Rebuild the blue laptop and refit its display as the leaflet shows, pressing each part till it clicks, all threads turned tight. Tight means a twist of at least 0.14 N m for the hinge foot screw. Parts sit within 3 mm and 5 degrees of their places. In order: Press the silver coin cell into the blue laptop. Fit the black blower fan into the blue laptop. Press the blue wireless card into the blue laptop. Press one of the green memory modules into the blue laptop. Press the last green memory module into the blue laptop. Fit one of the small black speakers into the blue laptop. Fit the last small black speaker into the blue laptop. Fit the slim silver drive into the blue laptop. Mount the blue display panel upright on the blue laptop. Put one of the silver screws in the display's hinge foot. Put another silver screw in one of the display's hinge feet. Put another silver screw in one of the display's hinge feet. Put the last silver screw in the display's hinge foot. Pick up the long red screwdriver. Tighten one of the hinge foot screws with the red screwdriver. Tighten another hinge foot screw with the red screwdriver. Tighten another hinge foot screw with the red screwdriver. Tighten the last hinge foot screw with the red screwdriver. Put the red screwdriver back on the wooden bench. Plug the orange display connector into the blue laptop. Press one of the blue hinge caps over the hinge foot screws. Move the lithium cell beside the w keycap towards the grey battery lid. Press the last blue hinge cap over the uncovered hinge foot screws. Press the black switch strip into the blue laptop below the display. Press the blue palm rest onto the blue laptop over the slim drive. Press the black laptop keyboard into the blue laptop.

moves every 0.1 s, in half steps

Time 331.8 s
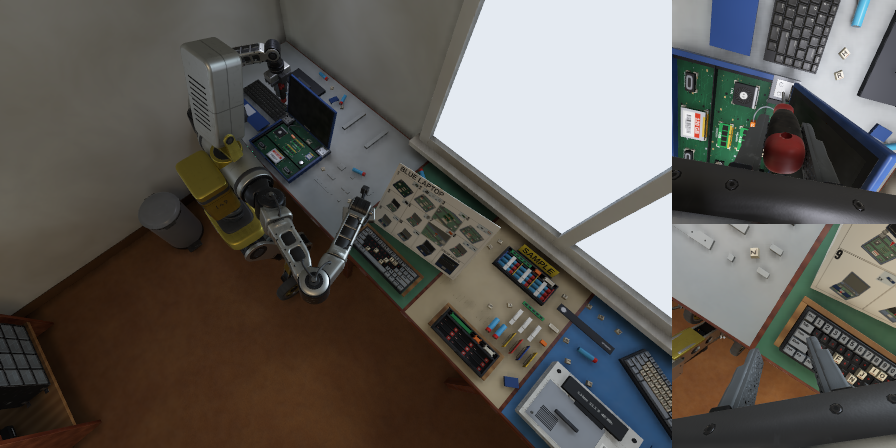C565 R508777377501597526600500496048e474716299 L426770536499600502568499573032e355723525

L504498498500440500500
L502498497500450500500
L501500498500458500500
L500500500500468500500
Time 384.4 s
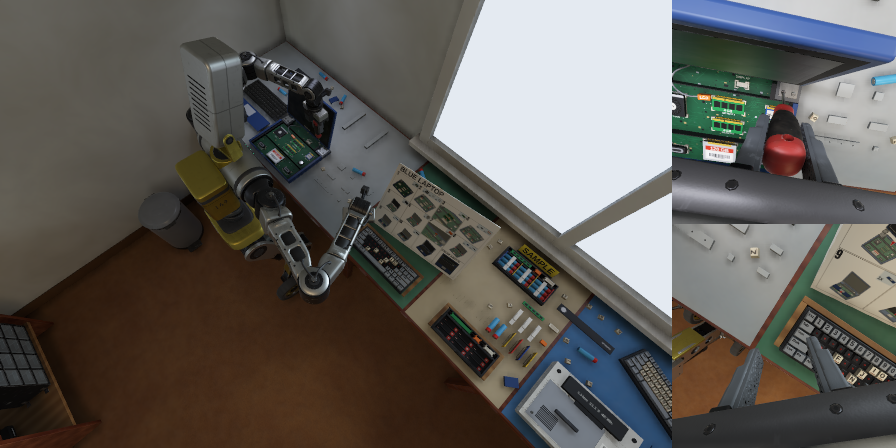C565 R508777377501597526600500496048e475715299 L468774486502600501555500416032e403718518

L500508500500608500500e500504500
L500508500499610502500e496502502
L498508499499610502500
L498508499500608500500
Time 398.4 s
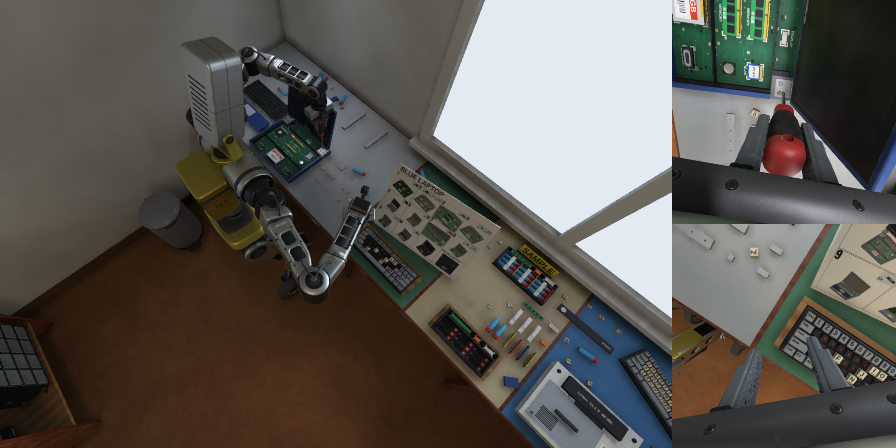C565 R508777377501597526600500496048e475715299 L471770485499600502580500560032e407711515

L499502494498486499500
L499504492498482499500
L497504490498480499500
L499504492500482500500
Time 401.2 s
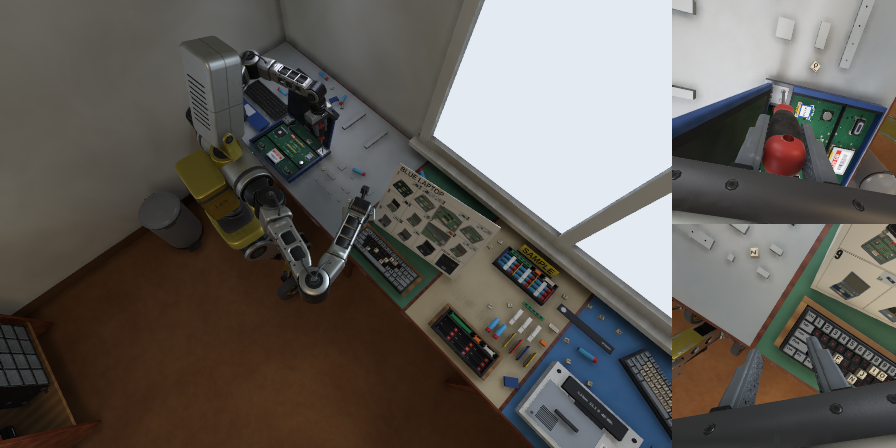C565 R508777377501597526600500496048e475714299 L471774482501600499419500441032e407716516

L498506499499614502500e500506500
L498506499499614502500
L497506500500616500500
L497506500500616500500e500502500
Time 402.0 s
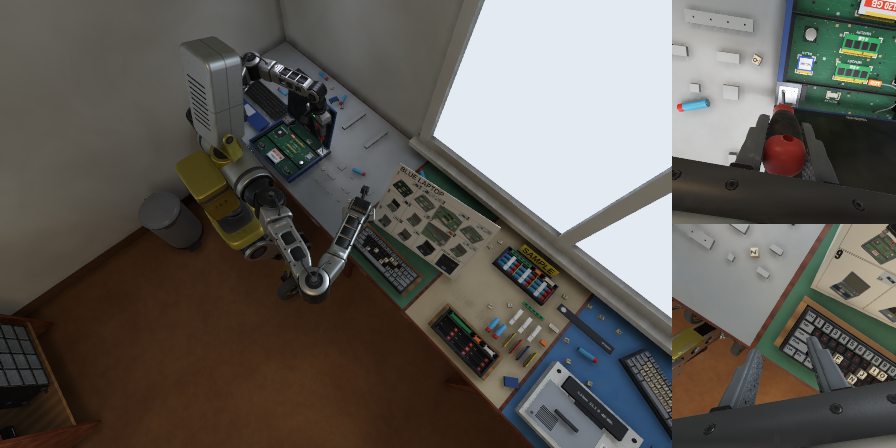C565 R508777377501597526600500496048e475715299 L471774482499600500441500580032e407717516

L499506502500616500500
L500506503500616500500
L500506503500606500500e500502500
L500506500500568500500
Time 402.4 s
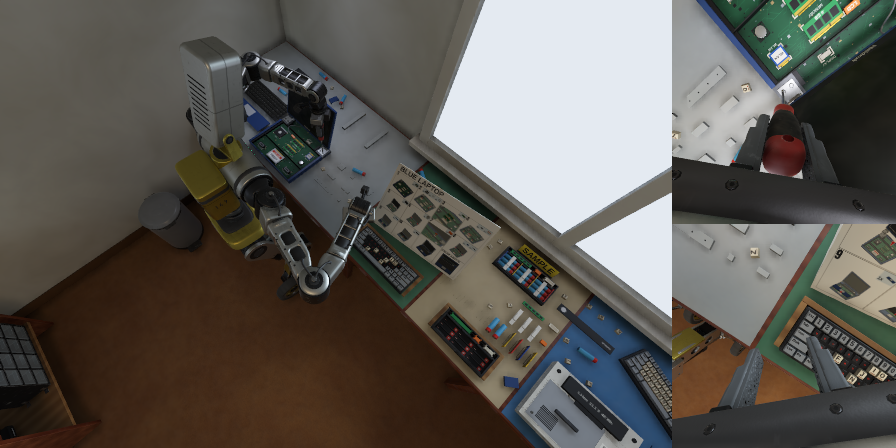C565 R508777377501597526600500496048e475715299 L471774482499600501518500598032e407717516

L500506500
L500506500500506500500
hold
hold
L500496500
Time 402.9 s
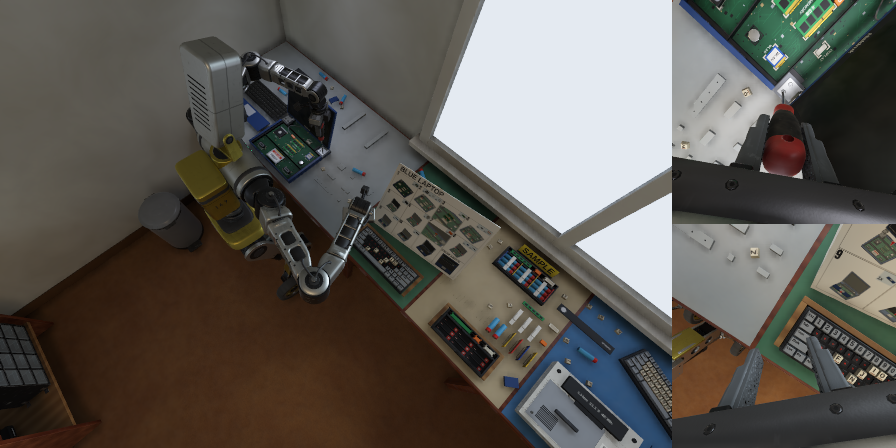C565 R508777377501597526600500496048e475715299 L471774482499600501529499596032e408717516

L500490500500494500500
L500488500500456500500
L498494499500416500500
L500498500500398500500e500496500
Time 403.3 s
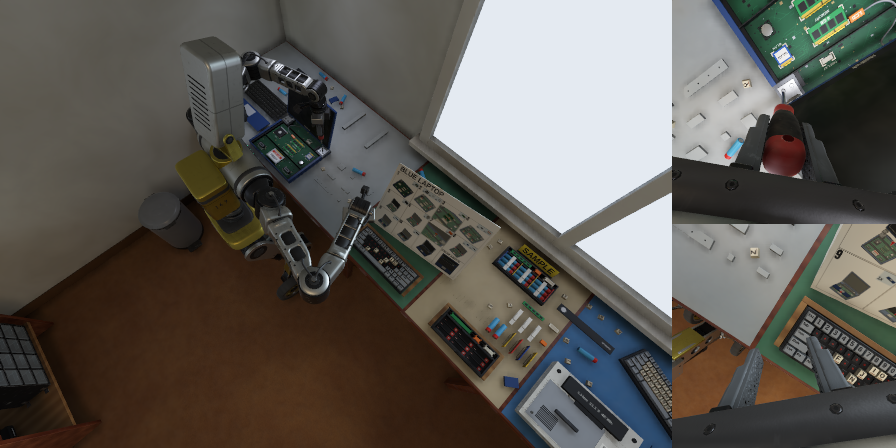C565 R508777377501597526600500496048e475715299 L471772482499600501508499600032e407717516

L500500500500394500500
L501500498500394500500e501492498
L501500498500394500500
L501498498500394500500
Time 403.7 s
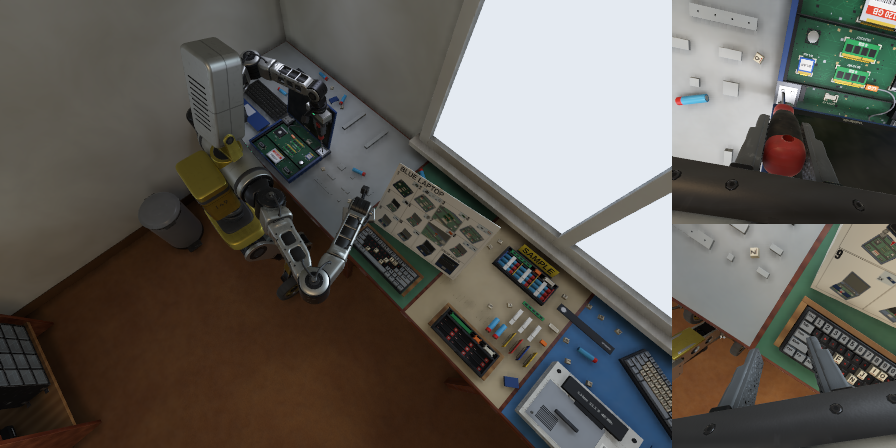C565 R508777377501597526600500496048e474715299 L471772482499600499429499570032e407715516

L500498500500394500500
L500500500500394500500e500494500
L501500498500394500500
L503500500500394500500
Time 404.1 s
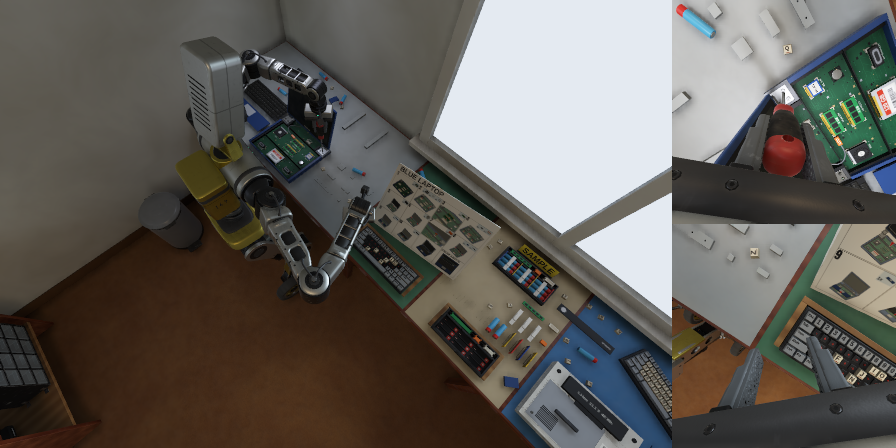C565 R508777377501597526600500496048e475715299 L471772482500600499400500499032e407715516

L502502501500394500500
L502500501500392500500e496494502
L500500500500392500500
L500498500500394500500
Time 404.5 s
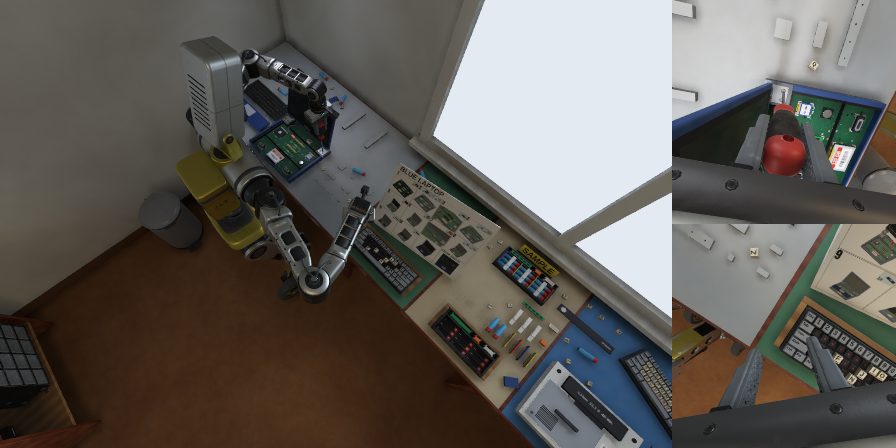C565 R508777377501597526600500496048e475715299 L471772482501600499423500436032e407714516

L500500500500394500500e501492498
L502500501500394500500
L502498501500394500500
L499498502500394500500e501492498
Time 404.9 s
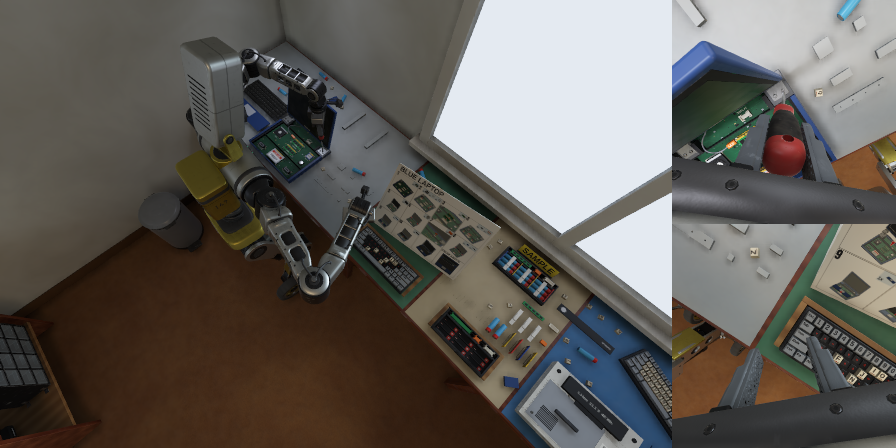C565 R508777377501597526600500496048e475715299 L471772482501600500501500400032e407713516

L499500502500394500500
L499500502500392500500
L500500500500392500500
L500500500500394500500e501492498
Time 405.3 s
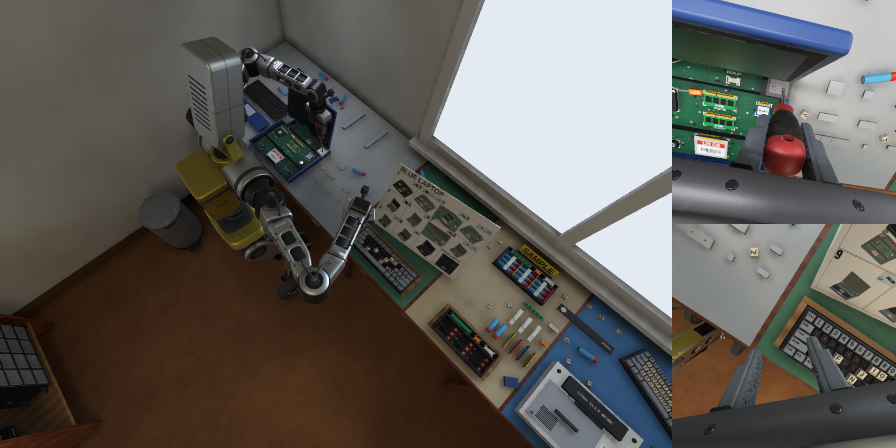C565 R508777377501597526600500496048e475715299 L471772482501600501564500424032e407712516

L499500502500402500500
L499508502500436500500
L500518500500482500500
L501514498500540500500
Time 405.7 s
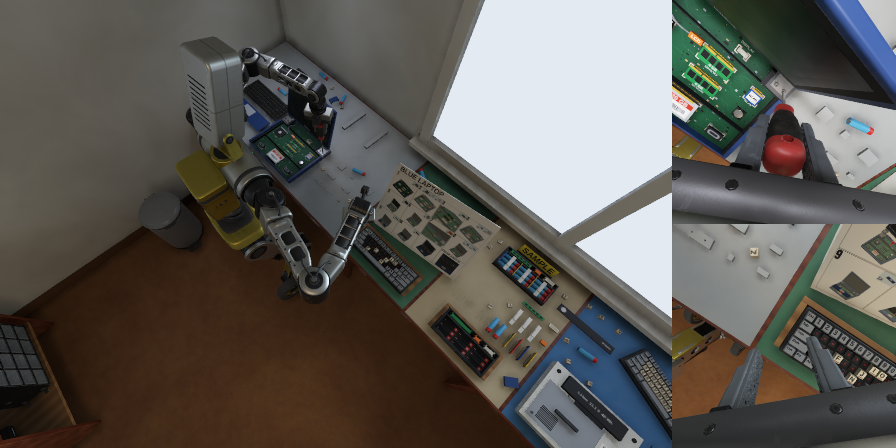C565 R508777377501597526600500496048e475715299 L471774482501600501595500469032e407712515

L501508498500584500500e500502500
L500508500498604499500
L500508500498608499500
L501508498500610500500
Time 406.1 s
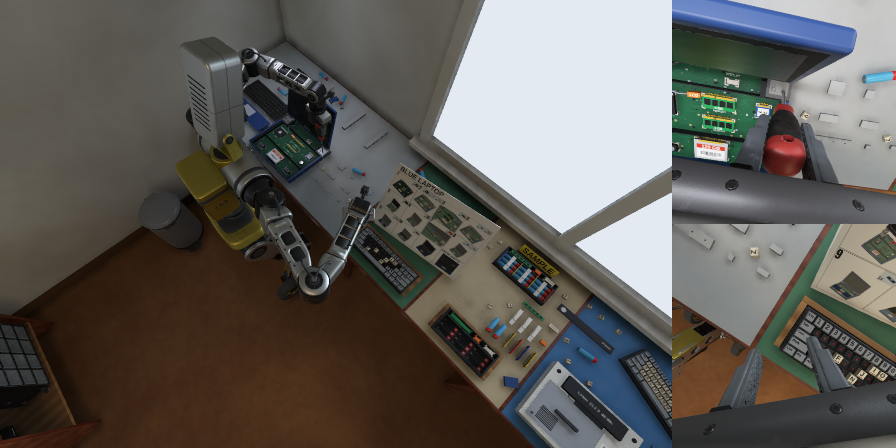C565 R508777377501597526600500496048e475715299 L471774482501600501563500422032e407713516

L501508498500610500500e499508502
L500508497500608500500e500502500
L498508499498608499500e499506502
L498508499500610500500e499508502
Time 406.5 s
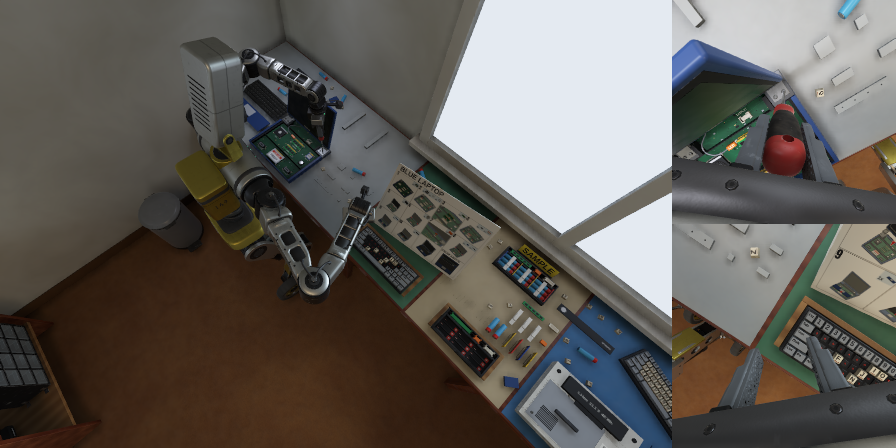C565 R508777377501597526600500496048e475715299 L471774482501600500480500402032e407714516

L498508499500610500500e499510502
L498508499500608500500e500506500
L498508499499608502500
L498508499499608502500
